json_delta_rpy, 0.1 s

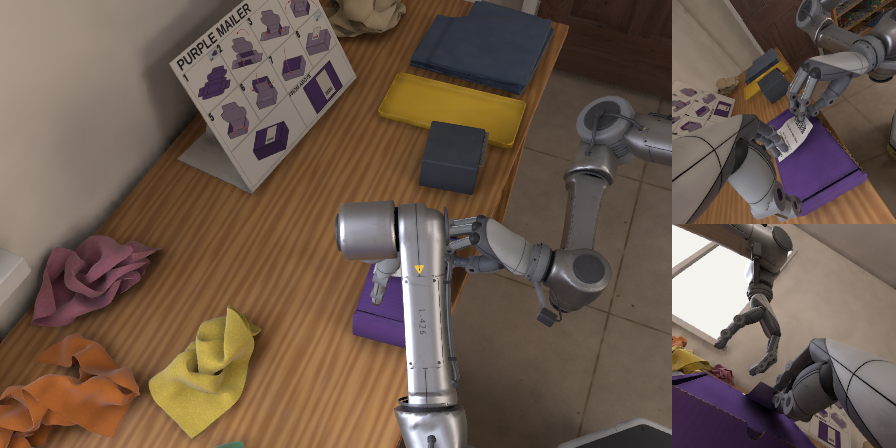R 599 -21 886, 83 14 -53, 54 1 84, 0, tips 17 43 133, 25 54 135, 7 56 135, -11 53 130. L 652 78 905, -3 12 -99, -19 97 12, 65, tips 12 -10 134, 25 -91 136, 6 -92 135, -11 -92 132. Base. Camera 427 697 1832, 29 -57 -77, -90 -44 -1

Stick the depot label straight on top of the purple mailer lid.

{"right": {"position": {"x": -1.4, "y": -0.6, "z": -4.9}}, "left": {"position": {"x": 0.8, "y": -14.6, "z": -8.9}}}
